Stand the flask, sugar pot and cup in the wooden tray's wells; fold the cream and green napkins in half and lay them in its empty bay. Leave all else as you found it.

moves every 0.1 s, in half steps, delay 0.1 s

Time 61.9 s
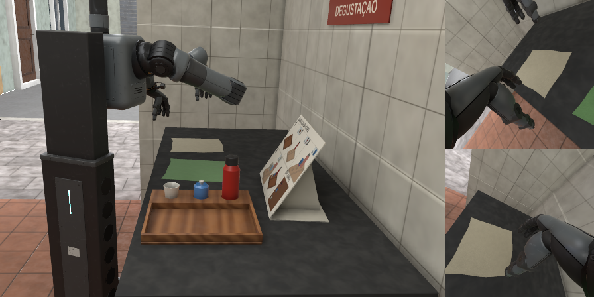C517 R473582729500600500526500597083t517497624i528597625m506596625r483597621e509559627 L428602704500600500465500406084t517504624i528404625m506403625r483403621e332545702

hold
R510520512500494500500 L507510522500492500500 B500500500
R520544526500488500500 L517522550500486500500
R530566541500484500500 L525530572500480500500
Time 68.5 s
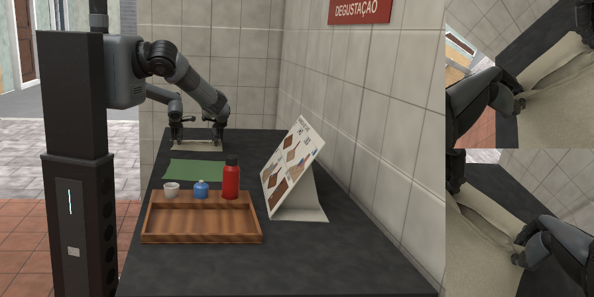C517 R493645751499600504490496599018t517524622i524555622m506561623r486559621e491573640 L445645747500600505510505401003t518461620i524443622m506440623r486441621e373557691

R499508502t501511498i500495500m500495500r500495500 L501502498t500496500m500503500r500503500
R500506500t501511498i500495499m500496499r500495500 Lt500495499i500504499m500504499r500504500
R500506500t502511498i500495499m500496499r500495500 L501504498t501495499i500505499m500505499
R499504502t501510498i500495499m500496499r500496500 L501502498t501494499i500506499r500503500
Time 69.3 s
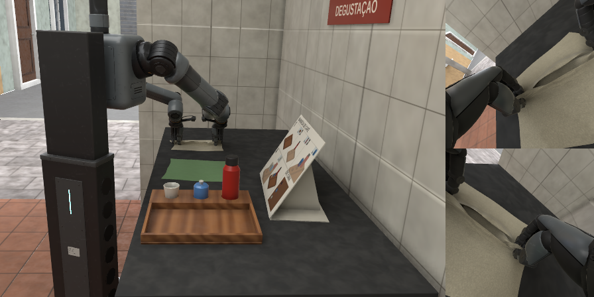C517 R493645751499600505490495599000t517534622i524548623m506550623r487549621e492573639 L445644746500600505510505401000t518461621i524445624m506444624r487449621e373557692

Rt502510498i499492498m500497500 Lr500501500
R503500499t502511497i499492497m500497500
R503500499t502512497i499491497m500496500
Ri499491496m500496499 Lr500501500
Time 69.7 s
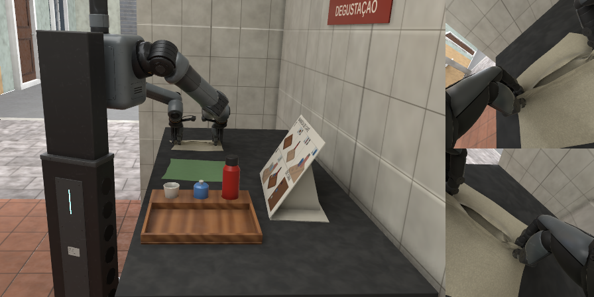C517 R492645751499600505490495599000t517534622i524548624m506549623r487548621e492573639 L445644746500600505510505401000t518461621i524445624m506445624r487449621e373557692

Rt502513496
Rm500496498
R500502500
R500500500 L500500500
R500494500i499490496 L500494500
R500484500 L500484500498500499500
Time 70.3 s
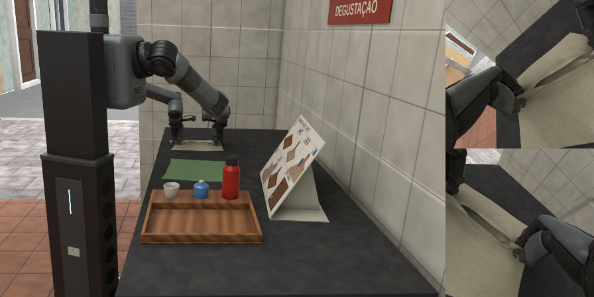C517 R493645750499600505490495599000t517534622i524548624m506548624r487548621e492573638 L445644746500600505510505401000t518460621i524445624m506445624r487450621e373557692

R500468500498500499500e519484499 L500466500m500504499
R500452500496500500500t502514496 L500452500496500500500
R497442501496498500500 L499444502496500500500t501491497
R497444501496498500500m500496499 L497444501496500500500
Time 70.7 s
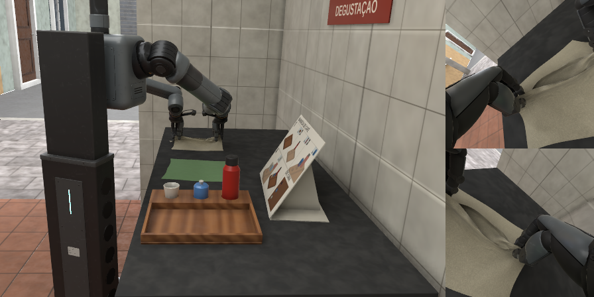C517 R493637750499600503490497599000t517534623i524547624m506547624r487548621e495570638 L446636746500600502510502401000t518460621i524446624m506448623r487450621e370553695

R500456500 L498456499
R500470500498500499500 L500470500498500499500i499508497r500501500
R500486500t502515496m500496498 L500486500
R500496500
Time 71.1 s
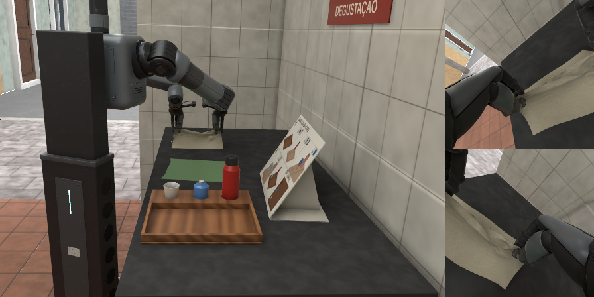C517 R493628750500600501489499599000t517534623i524548624m506547624r487548621e498567637 L445628746500600501510501401000t518460621i524446624m506448623r487451621e366548698

hold
Rt502515495
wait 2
R500480500 L500482500
R500460500 L500462500
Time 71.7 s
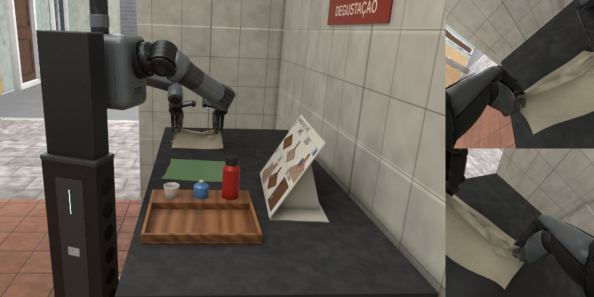C517 R493628750500600501489499599000t517535623i524548624m506547624r487548621e498567637 L445627746500600501510501401000t518460621i524446624m506448623r487451621e366548698

R500444500 L500444500
R499436497 L498434499
R500426496 L499426493
R500420491497496501500 L500420487497498501500
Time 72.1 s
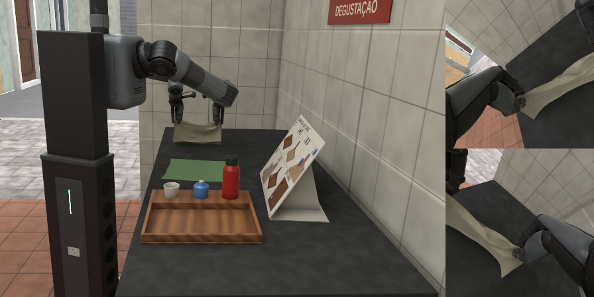C517 R493615750500600501489499599000t517535623i524548624m506547624r487548621e501564636 L445615746501600501510501401000t518460621i524446624m506448623r487451621e364543700

R496426478497490501500 L501426464497494501500e485472508
R494436463500484500500 L500438439500490500500
R495448450500480500500 L500448419502488501500
R494456443500478500500 L501454408499486502500
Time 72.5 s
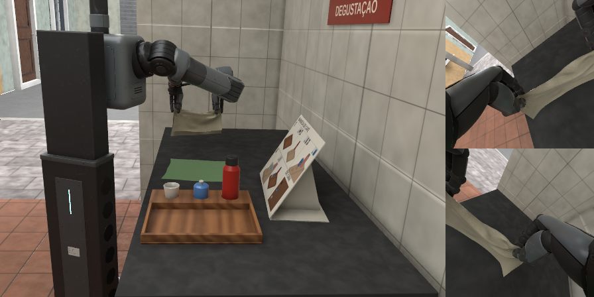C517 R492600745500600501481499598000t517535623i524548624m506547624r487548621e507558632 L445600736501600501515500401000t518460621i524446624m506448623r487451621e361536702

R493462440499478502500 L503460404499484502500
R491466439499478502500 L504466403500484500500
R491468436499478502500 L505470401500484500500e531484492
R489472435497476501500 L506472399499482502500e541462490
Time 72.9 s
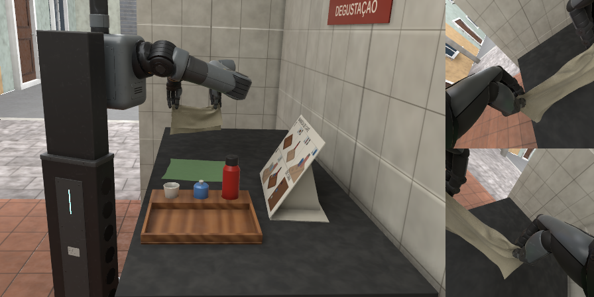C517 R490592731500600501465499594000t516535623i524548624m506547624r487548621e513554622 L445592715501600501526501404000t517460621i524446624m506448623r487451621e363532702

R489474435498476499500e511490479 L506474399499482502500e549442485
R490478434500476500500e520470449 L507476400497484501500e552438478
R488476433501478503500 L507476400497484501500e556436471
R486478432499478502500 L508478398500482500500e561436462
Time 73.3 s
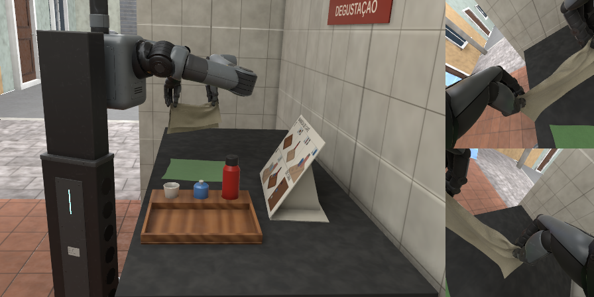C517 R487586716500600501448499585000t516535623i524548624m506547624r487548621e518546608 L446585691501600500539500408000t517460621i524446624m506448623r487451621e375518697

R483476433497476501500 L508476398500482500500e559438456
R487476434499476502500 L510476404499482502500e558438449
R487478443499478502500 L510480417497484501500e549444449
R487482455499482502500 L509482432498488499500e538452454
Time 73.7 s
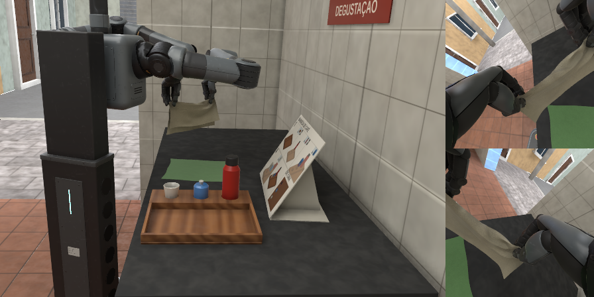C517 R484581703500600501435499576000t516535623i524548624m506547624r487548621e520540600 L447581673500600501550501413000t517460621i524446624m506448623r487451621e384508689

R492490476497490501500 L504488462e522472471
hold
R499500502500500500500
R500500504500500500500
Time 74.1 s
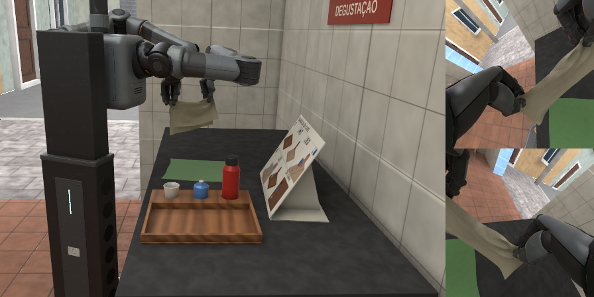C517 R482579699500600501431499572000t516535623i524548624m506547625r487548621e520537596 L448579666501600501553500415000t517460621i524446624m506448623r487451621e389501683

hold
hold
L499500497
L499500497
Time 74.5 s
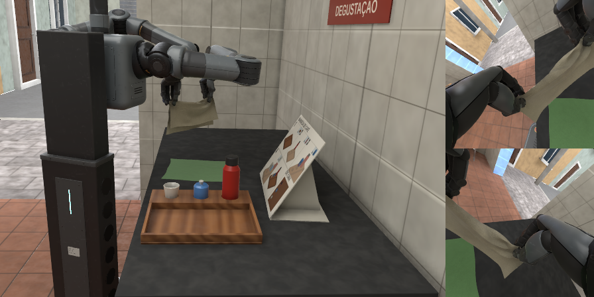C517 R482579699500600500430500572000t516535623i524548624m506547625r487548621e520537596 L448579666501600500553500415000t517460621i524446624m506448623r487451621e389501683

hold
hold
hold
hold
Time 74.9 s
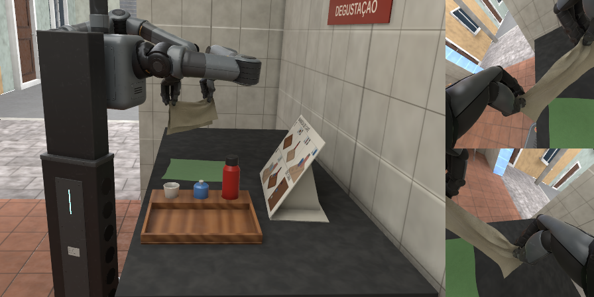C517 R482579699500600500431500572000t516535623i524548624m506547625r487548621e520537596 L448579666501600500553500415000t517460621i524446624m506448623r487451621e389501683

hold
hold
hold
hold
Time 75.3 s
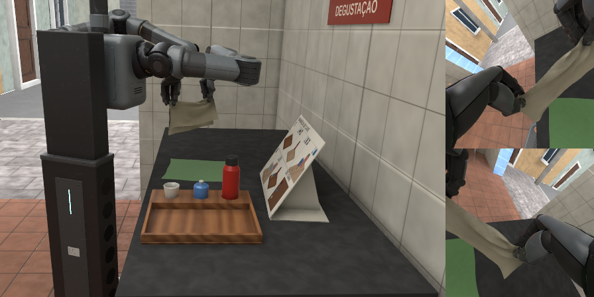C517 R482579699500600500431499572000t516535623i524548624m506547625r487548621e520537596 L448579665501600500553500415000t517460621i524446624m506448623r487451621e389501683

hold
hold
hold
hold
